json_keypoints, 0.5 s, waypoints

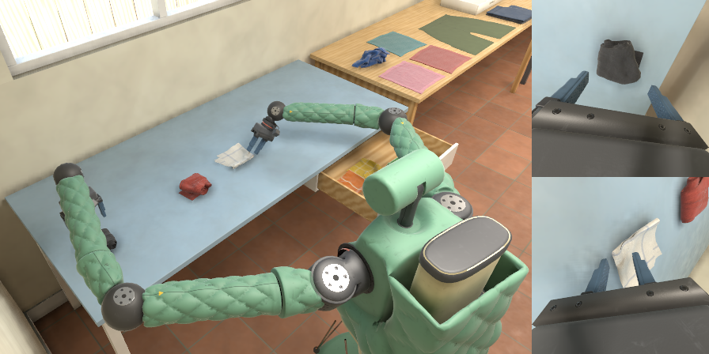R 924 4 832, -4 64 -77, -5 76 64, 42. L 756 762 941, 0 0 -100, -20 98 -1, 105. Base. Camera -438 757 2031, 64 -39 -66, -52 -85 -1
{"right": {"points": [929.3, -73.4, 923.9, 925.6, -20.1, 812.1, 922.5, 27.1, 851.9]}, "left": {"points": [755.0, 762.3, 1060.7, 742.9, 823.0, 940.3, 768.2, 700.4, 941.0]}, "base": [0.0, 0.0, 0.000]}

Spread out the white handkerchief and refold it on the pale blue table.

{"right": {"points": [924.4, -51.5, 922.1, 920.2, 4.7, 812.8, 917.6, 45.8, 847.3]}, "left": {"points": [755.1, 762.1, 1060.6, 743.0, 822.9, 940.3, 768.2, 700.3, 940.9]}}
